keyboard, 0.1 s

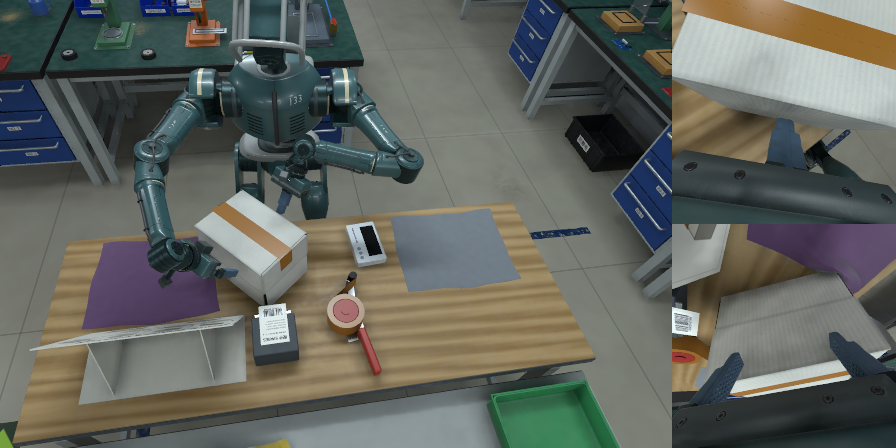R -269 981 626, 33 81 47, -80 -2 60, 110. L -114 992 823, -32 85 -41, -79 -1 61, 0. Base. Camera 1167, 4 79 61, 100 -5 0

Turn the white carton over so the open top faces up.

R> d3 f10 w4 L> a2 f7 s2
